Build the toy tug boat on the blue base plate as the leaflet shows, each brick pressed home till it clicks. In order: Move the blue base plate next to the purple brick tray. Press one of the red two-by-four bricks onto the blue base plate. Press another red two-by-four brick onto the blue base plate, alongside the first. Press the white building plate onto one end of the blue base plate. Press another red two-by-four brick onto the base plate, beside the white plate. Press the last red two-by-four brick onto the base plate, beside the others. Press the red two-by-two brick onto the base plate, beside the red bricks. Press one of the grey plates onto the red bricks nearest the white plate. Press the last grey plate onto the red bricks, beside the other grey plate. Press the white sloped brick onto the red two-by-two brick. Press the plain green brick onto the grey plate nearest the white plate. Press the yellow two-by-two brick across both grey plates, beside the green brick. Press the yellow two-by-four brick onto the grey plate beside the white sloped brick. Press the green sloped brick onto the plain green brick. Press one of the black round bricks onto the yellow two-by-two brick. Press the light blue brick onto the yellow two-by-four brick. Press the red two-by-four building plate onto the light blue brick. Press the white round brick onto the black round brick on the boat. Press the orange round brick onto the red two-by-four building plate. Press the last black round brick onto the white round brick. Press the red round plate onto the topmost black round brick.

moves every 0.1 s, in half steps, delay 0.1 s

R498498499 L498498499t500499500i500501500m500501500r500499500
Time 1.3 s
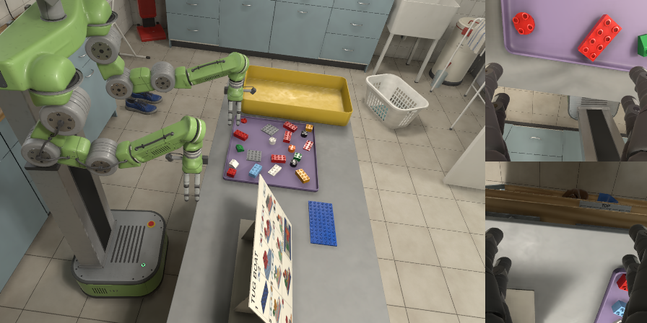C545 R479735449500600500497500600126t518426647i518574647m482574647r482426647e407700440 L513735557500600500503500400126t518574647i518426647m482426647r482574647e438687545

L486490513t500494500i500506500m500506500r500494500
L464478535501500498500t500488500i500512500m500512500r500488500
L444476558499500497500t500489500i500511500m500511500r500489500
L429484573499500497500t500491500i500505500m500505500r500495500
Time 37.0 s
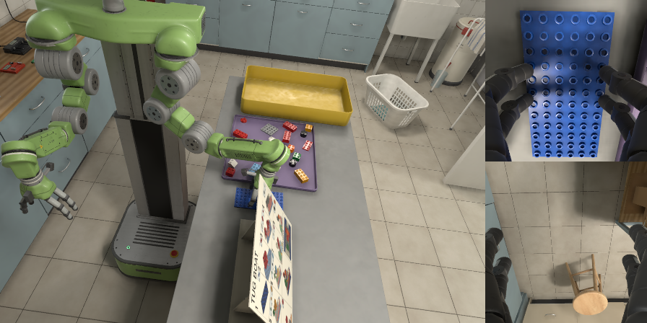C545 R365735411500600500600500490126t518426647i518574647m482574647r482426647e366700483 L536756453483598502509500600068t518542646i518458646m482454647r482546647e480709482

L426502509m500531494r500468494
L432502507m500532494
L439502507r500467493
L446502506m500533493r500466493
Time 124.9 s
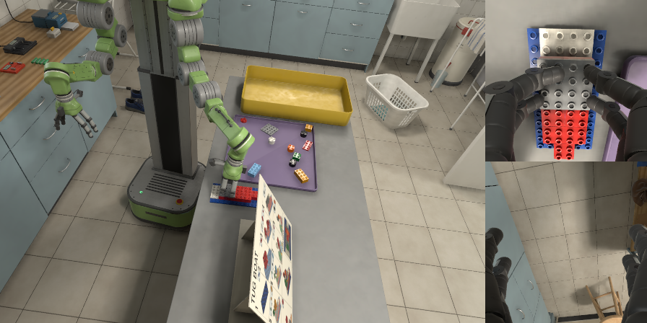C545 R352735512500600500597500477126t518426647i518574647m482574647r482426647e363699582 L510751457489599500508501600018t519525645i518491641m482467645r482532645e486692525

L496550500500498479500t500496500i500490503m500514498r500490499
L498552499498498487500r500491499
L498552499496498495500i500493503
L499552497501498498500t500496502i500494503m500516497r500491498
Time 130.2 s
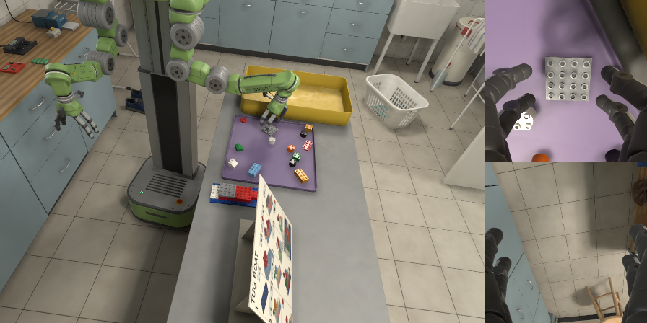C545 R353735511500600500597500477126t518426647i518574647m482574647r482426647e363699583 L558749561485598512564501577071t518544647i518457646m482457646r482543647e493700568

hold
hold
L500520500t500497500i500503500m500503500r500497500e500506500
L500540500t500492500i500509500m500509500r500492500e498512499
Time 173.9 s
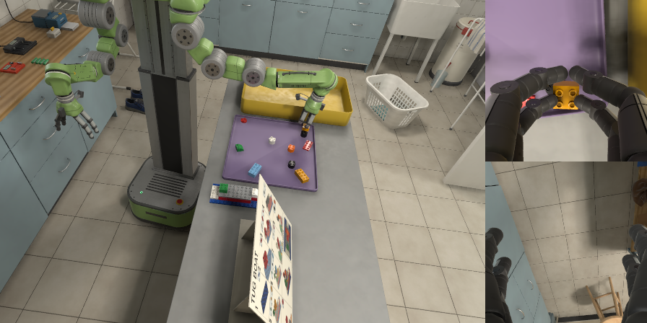C545 R353735511500600500597500477126t518426647i518574647m482574647r482426647e363699583 L596744557483598505527499596001t518510644i518494642m482483646r482517646e531686565

L434488421501496503500
L434490421500496504500
L434488421498494503500
L434488421
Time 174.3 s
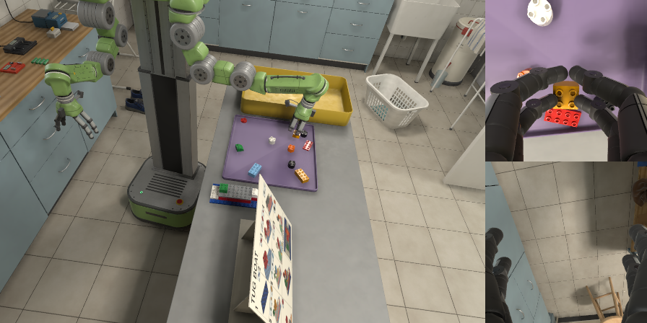C545 R353735511500600500597500477126t518426647i518574647m482574647r482426647e363699583 L582741540483598505524499597001t518510644i518494642m482483646r482517646e520687559

L434488421501496503500
L434488421501496503500
L434488421499494502500
L435488420
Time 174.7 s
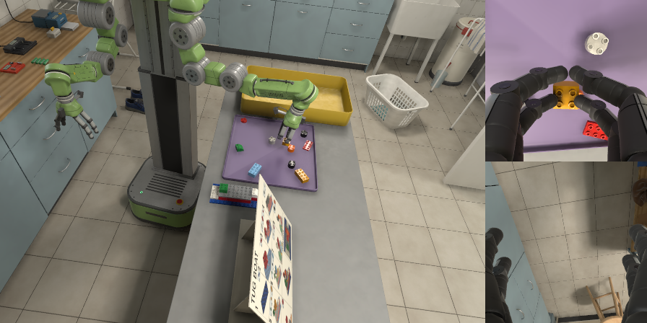C545 R353735511500600500597500477126t518426647i518574647m482574647r482426647e363699583 L568739523483598505521499598001t518510644i518494642m482483646r482517646e510686553

L435488420498496503500
L434488421498496503500
L435488424499494502500
L436488422e476494470
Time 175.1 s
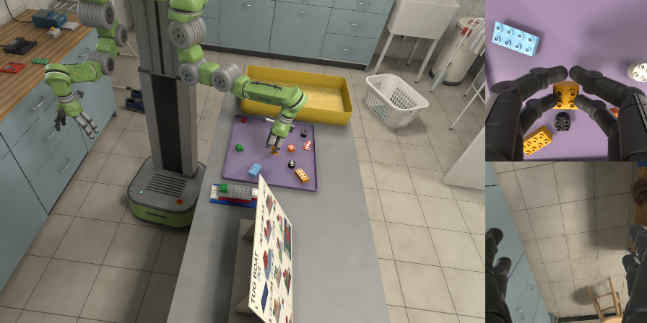C545 R353735511500600500597500477126t518426647i518574647m482574647r482426647e363699583 L554737505482598504518500598001t518510644i518494642m482483646r482517646e503683547

L436486422499496502500e479496468
L436486422499496502500e480494466
L436486422499496502500e481498464
L436488422499496502500e481498464
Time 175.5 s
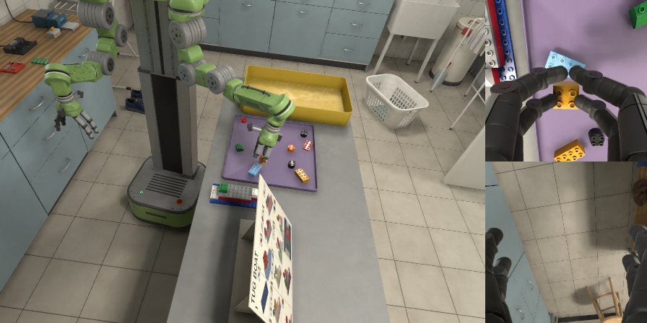C545 R353735511500600500597500477126t518426647i518574647m482574647r482426647e363699583 L540734487481598503515499599001t518510644i518494642m482483646r482517646e497682540

L435488424497494501500e482492462
L435486424e481490460
L435488424500496500500e484500454
Re499500497 L437492425500496500500e485504453
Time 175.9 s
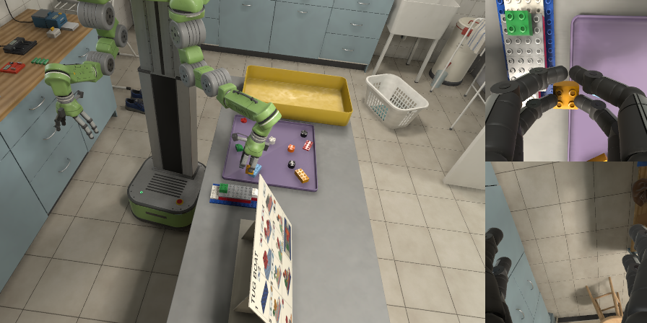C545 R353735511500600500597500477126t518426647i518574647m482574647r482426647e363699583 L526732470481598503512500599001t518510644i518494642m482483646r482517646e493680532

L445510435497496501500
L458526449497496501500
L475530472
L491524492
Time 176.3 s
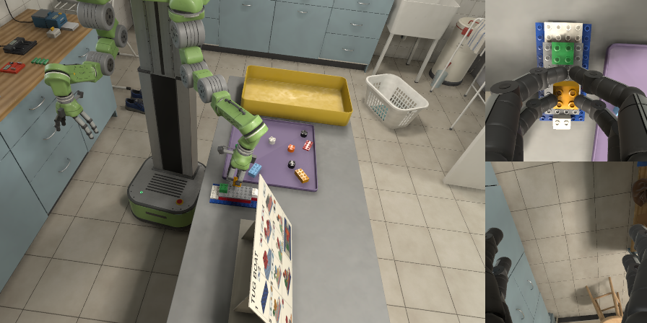C545 R353735511500600500597500477126t518426647i518574647m482574647r482426647e363699583 L515735456481598503509499600001t518510644i518494642m482483646r482517646e490682523

hold
L500502504
hold
hold
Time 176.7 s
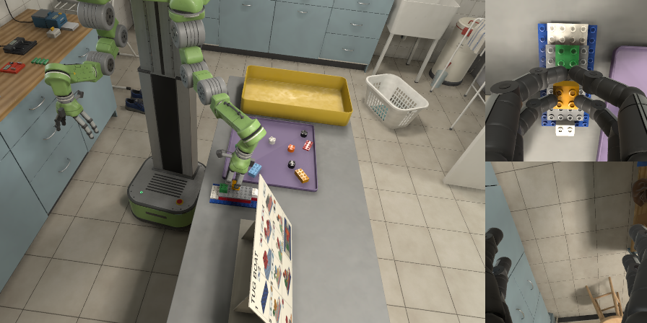C545 R353735511500600500597500477126t518426647i518574647m482574647r482426647e363699583 L514738456481598502509500600001t518510644i518494642m482483646r482517646e490684523

hold
hold
L500496504
hold
hold
